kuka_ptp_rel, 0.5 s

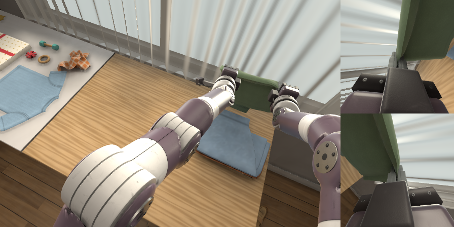R joints -7 71 -9 78 9 -31 -97, 779 -122 305, 95 3 -33, 33 2 95, 8. L joints -14 50 56 15 -127 18 44, 773 74 304, 94 3 -34, -34 -1 -94, 8. Torso joints 825. Base. Camera 154 78 847, 52 19 -83, 41 -91 5

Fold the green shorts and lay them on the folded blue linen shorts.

R: PTP_REL {A1 1.37, A2 2.09, A3 -0.22, A4 -2.79, A5 1.66, A6 0.32, A7 -1.17}
R: GRIP(4.2)
L: PTP_REL {A1 -0.84, A2 7.96, A3 -10.47, A4 1.61, A5 -1.81, A6 -0.93, A7 1.13}
L: GRIP(4.8)
SET_torso({t1 -1.3})
